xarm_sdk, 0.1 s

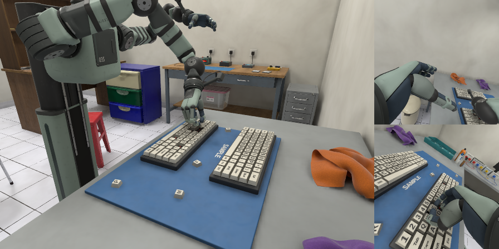R 508 -127 44, 32 -9 -94, -27 -96 0, 5, tips 15 25 90, 15 49 93, 5 37 60, -8 34 53. L 446 223 343, 22 -88 -42, -98 -20 -10, 81, tips 13 10 103, 18 -89 104, 3 -89 105, -11 -90 102. Base. Camera 620 -776 311, -21 90 -37, 97 23 0
right.set_servo_cartesian([507.6, -126.7, 44.2, 179.9, -19.6, -15.5])
right.set_gripper_position(49)
right.move_thumb(14.6, 25.4, 90.5)
right.move_index(15.1, 48.5, 92.5)
right.move_middle(5.5, 36.7, 60.0)
right.move_ring(-8.4, 33.8, 53.5)
left.set_servo_cartesian([445.8, 223.2, 343.0, -167.3, -64.4, -89.9])
left.set_gripper_position(850)
left.move_thumb(12.6, 10.3, 103.3)
left.move_index(17.8, -89.0, 104.3)
left.move_middle(3.4, -89.5, 105.3)
left.move_ring(-10.6, -90.1, 102.1)
base.move(0.0, 0.0, 0.0)

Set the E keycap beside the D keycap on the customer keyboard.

right.set_servo_cartesian([507.9, -127.6, 38.1, 179.9, -19.6, -15.4])
right.set_gripper_position(24)
right.move_thumb(14.3, 26.6, 89.7)
right.move_index(15.4, 46.1, 91.0)
right.move_middle(5.4, 36.7, 59.8)
right.move_ring(-8.4, 33.8, 53.4)
left.set_servo_cartesian([445.9, 223.4, 342.9, -167.1, -64.3, -90.1])
